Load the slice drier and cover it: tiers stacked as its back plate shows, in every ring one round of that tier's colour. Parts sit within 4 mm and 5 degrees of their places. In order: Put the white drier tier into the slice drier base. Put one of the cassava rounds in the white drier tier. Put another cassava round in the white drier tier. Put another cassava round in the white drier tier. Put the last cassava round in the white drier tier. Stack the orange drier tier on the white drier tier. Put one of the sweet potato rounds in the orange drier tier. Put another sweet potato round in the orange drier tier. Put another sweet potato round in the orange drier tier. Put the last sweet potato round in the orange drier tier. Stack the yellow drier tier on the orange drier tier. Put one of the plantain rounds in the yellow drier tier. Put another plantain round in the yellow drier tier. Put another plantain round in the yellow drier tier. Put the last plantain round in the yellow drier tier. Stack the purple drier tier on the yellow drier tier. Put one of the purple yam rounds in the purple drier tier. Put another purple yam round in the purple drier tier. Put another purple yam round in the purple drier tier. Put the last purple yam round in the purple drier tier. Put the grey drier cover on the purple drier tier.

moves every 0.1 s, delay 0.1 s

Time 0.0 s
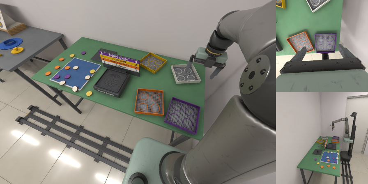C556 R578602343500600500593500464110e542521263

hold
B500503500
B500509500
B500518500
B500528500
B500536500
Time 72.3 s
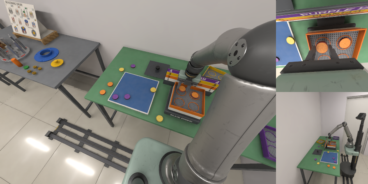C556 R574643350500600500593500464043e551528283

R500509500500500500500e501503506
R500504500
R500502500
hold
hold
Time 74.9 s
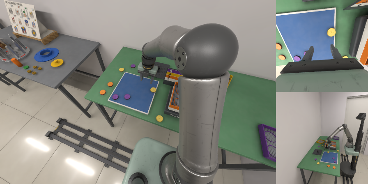C556 R513642366500600500593500464058e531534292

R450513513
R450513513
R450513513
R451513513
R451513513
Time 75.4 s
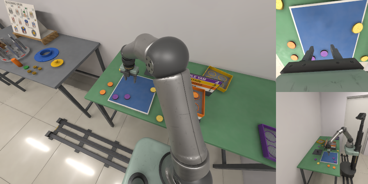C556 R485649373500600500593500464058e517545301

R451513512
R450513513
R453513513
R456512511
R465509508
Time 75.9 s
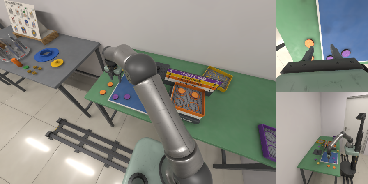C556 R458656380500600500593500464058e502563309

R476506506
R485504504
R491502503
R496501501
hold
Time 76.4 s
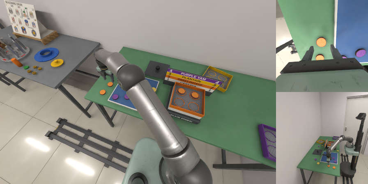C556 R446659383500600500593500464058e495574312

hold
hold
R500507501
R500514501
R500521500
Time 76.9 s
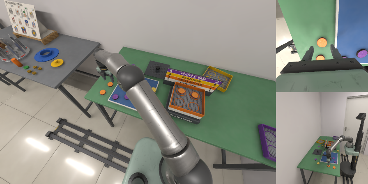C556 R445662384500600500593500464058e495575313

R500523500
R500520500
R500514500
R500507500
R500504500
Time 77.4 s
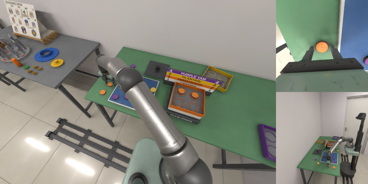C556 R445671384500600500593500464058e494580314

hold
hold
hold
R500500500500500500483
hold
hold
